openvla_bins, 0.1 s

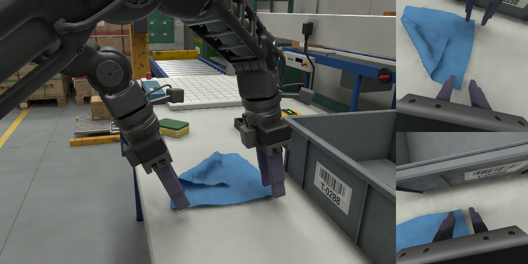R 149 105 667, 20 90 38, 24 33 -91, 36. L -35 119 627, 40 82 41, 24 34 -91, 36. Camera 359, 0 -94 -35

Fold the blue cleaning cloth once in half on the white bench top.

128 128 130 128 128 128 84 129 128 129 128 128 128 84
